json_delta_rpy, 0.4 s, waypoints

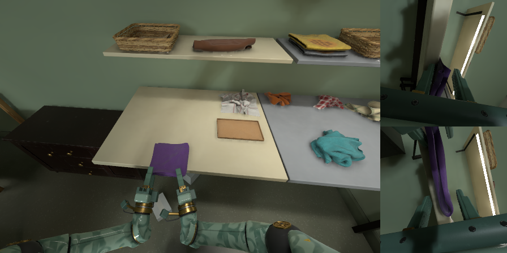R 424 85 814, 93 36 13, -13 -2 99, 49. L 419 198 827, 97 0 23, -23 1 97, 35. Base. Head 6 46. Camera 137 9 1406, 69 7 -72, 10 -99 0

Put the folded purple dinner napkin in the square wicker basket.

{"right": {"position": {"x": -4.1, "y": -2.0, "z": 1.0}, "rotation": {"roll": -0.2, "pitch": -1.6, "yaw": -0.8}, "grip": 0.38}, "left": {"position": {"x": -1.1, "y": -0.3, "z": 0.4}, "grip": 0.26}, "base": {"forward": 0.2, "left": 0.1, "turn_left": 0.0}}
